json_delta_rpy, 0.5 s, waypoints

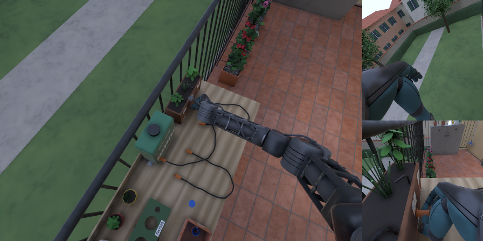R 628 -231 41, 40 40 -82, 52 -84 -16, 0, tips 11 36 105, 18 58 108, 7 45 63, -10 43 56. L 535 341 715, 0 0 -100, -100 0 0, 96, tips 15 12 123, 21 -106 124, 4 -106 125, -13 -107 122. Base. Head -19 66. Camera 215 -20 850, 38 -13 -91, -32 -95 0

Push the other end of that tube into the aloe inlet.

{"right": {"position": {"x": 4.5, "y": 6.9, "z": 2.0}, "rotation": {"roll": -0.6, "pitch": 2.2, "yaw": 7.6}, "thumb": {"thumb_x": 9.2, "thumb_y": 25.0, "thumb_z": -17.2}, "index": {"index_x": 6.0, "index_y": -26.1, "index_z": -19.2}, "middle": {"middle_x": 0.0, "middle_y": 0.0, "middle_z": -0.1}, "ring": {"ring_x": 0.0, "ring_y": 0.0, "ring_z": 0.1}}, "left": {"position": {"x": 1.9, "y": 1.8, "z": 0.6}, "rotation": {"roll": 0.1, "pitch": -0.1, "yaw": 0.0}}, "base": {"forward": -0.2, "left": 0.3, "turn_left": 0.0}, "head": {"pan": 0.1, "tilt": 0.0}}
